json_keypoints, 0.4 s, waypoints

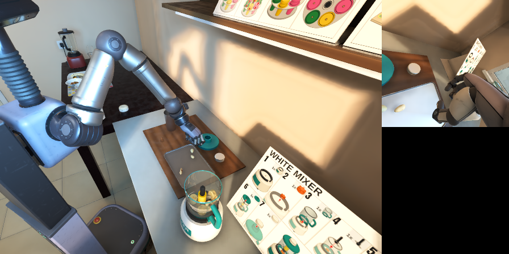R 362 -418 146, 0 -1 -100, -15 -99 1, 15, tips 14 20 91, 14 58 91, 6 37 62, -8 34 55. Base. Camera -191 -677 726, 70 35 -62, 44 -90 -1
{"arm": {"points": [361.7, -417.5, 266.3, 364.2, -401.0, 146.2, 359.2, -435.3, 146.4], "thumb": [13.7, 20.3, 90.9], "index": [14.5, 58.4, 91.0], "middle": [5.6, 36.6, 62.3], "ring": [-8.1, 33.8, 55.0]}, "base": [0.0, 0.0, 0.000]}

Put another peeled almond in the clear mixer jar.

{"arm": {"points": [422.2, -374.0, 160.6, 419.6, -356.5, 40.6, 426.2, -390.8, 40.6], "thumb": [13.6, 20.4, 90.9], "index": [14.4, 58.1, 91.5], "middle": [5.7, 36.6, 62.4], "ring": [-8.2, 33.7, 54.6]}}
